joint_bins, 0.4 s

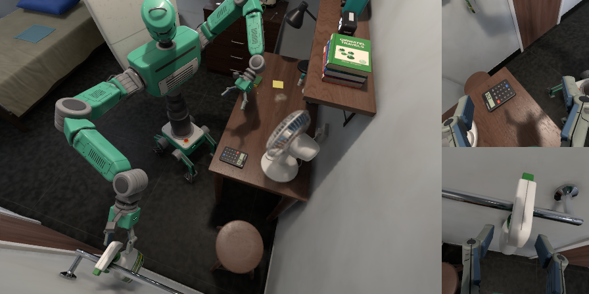R joints 137 50 30 69 74 70 83, 612 -733 316, 29 -71 -64, -93 -37 -1, 64. L joints 143 15 32 102 30 -41 76, 477 12 282, -6 -77 -64, -99 13 -7, 116. Torso joints 231. Base. Camera 895 -585 1030, -33 41 -85, 76 65 2

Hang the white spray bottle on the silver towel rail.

157 123 130 160 131 159 140 255 128 128 128 127 128 128 128 255 128 128 128 128
